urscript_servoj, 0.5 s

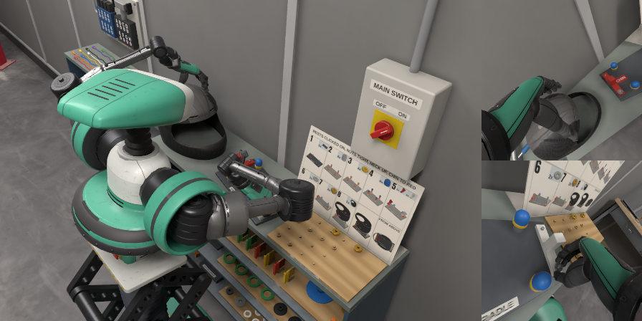R joints 86 19 -105 105 54 -109 148, 427 -59 42, 1 -3 -100, 52 -85 3, 15, tips 14 30 125, 24 60 126, 6 59 126, -10 41 64, -21 39 57. L joints 93 91 -65 115 89 -73 15, 464 379 311, -1 1 -100, -99 16 1, 96, tips 15 12 123, 21 -106 124, 4 -106 125, -13 -107 122, -28 -104 102. Torso joints 233. Base. Camera -300 -809 1095, 50 60 -62, 76 -65 0
servoj([1.5008, 0.3239, -1.8277, 1.8291, 0.9379, -1.8989, 2.5776]) # right
rq_move(214) # right
set_thumb([0.014, 0.030, 0.125]) # right
set_index([0.024, 0.060, 0.126]) # right
set_middle([0.006, 0.059, 0.126]) # right
set_ring([-0.010, 0.041, 0.064]) # right
set_little([-0.021, 0.039, 0.057]) # right
servoj([1.6170, 1.5920, -1.1309, 2.0024, 1.5512, -1.2710, 0.2698]) # left
rq_move(0) # left
set_thumb([0.015, 0.012, 0.123]) # left
set_index([0.021, -0.106, 0.124]) # left
set_middle([0.004, -0.106, 0.125]) # left
set_ring([-0.013, -0.107, 0.122]) # left
set_little([-0.028, -0.104, 0.102]) # left
set_torso([0.233])
set_base([0.000, 0.000, 0.0000])

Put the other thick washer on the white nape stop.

servoj([1.5011, 0.3245, -1.8275, 1.8303, 0.9379, -1.8992, 2.5777]) # right
rq_move(209) # right
set_thumb([0.014, 0.028, 0.125]) # right
set_index([0.023, 0.062, 0.126]) # right
set_middle([0.006, 0.061, 0.126]) # right
